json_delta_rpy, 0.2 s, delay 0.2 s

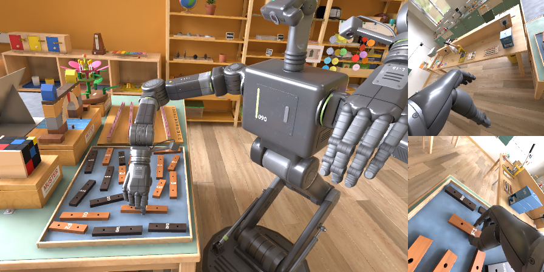R 508 -126 22, -1 0 -100, 61 79 0, 10, tips 15 29 124, 15 64 125, 6 43 71, -10 40 63, -21 39 57. L 416 342 402, 0 0 -100, -100 0 0, 96, tips 15 12 123, 21 -106 124, 4 -106 125, -13 -107 122, -28 -104 102. Base. Camera 804 450 586, -60 -67 -44, -76 65 7

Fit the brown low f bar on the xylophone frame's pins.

{"right": {"position": {"x": -2.2, "y": -13.8, "z": 32.3}, "rotation": {"roll": 0.0, "pitch": 0.0, "yaw": -4.2}, "grip": 0.00}}
